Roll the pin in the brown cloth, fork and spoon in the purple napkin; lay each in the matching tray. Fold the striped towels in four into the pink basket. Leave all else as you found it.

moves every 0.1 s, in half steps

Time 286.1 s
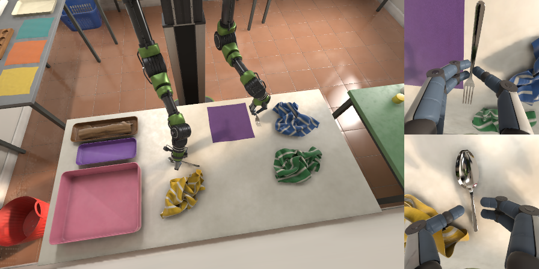C564 R469757335500600500526500596024t500480629i512522631m488522631e441669426 L579745408498600495599503511003t500510644i512490646m488490646e530682488

R500520500i500495500m500495500
R498516502t500501500i500498500m500498500
Rt500502499i500498499m500498499
Rt500501500i500499500m500499500
Rt500502499i500498499m500498499
Rt500504498i500497499m500497499
Rt500499500i500498500m500498500
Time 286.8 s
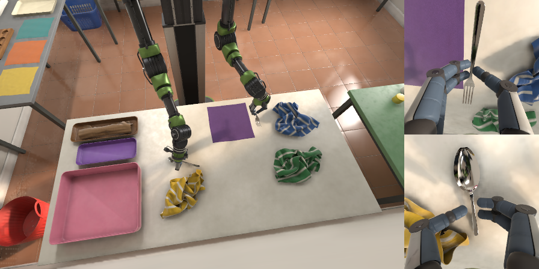C564 R469759335500600500526500596014t500485628i512516630m488516630e442668424 L579745408498600495599503511003t500510644i512490646m488490646e530682488

Rt500498501
R498500502i500500501m500500501
R498502502502500502500
R498504500504500504500
R500506500505500506500
R500508500507500507500
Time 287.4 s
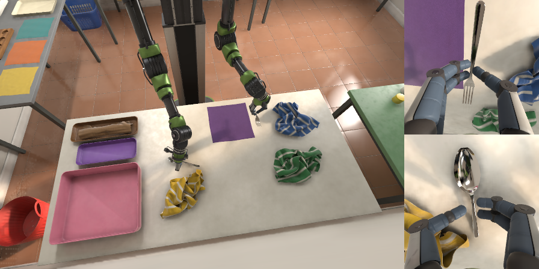C564 R469760335498600502526499596016t500483629i512516631m488516631e443666422 L579745408498600495599503511003t500510644i512490646m488490646e530682488

R500510502507500509500
R498508502507500509500
R498510502507500509500
R498508502507500507500
R498504502507500505500
